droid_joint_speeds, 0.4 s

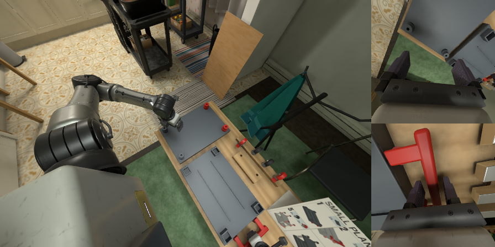R joints 38 58 -92 102 35 -50 -114, 356 -333 44, 18 -1 -98, 1 -100 1, 42. L joints -10 67 -15 139 54 -87 -102, 287 340 265, 8 -2 -100, 47 -88 6, 94. Torso joints 504. Base. Head 58 64. Camera 193 53 872, 23 37 -90, 85 -53 0

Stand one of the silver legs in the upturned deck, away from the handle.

[0.02, 0.05, 0.01, 0.10, 0.01, -0.05, 0.01, 0.55, 0.00, 0.00, 0.00, 0.00, 0.00, 0.00, 0.00, 0.00, 0.001, 0.000, 0.000, 0.000, 0.00, 0.00]
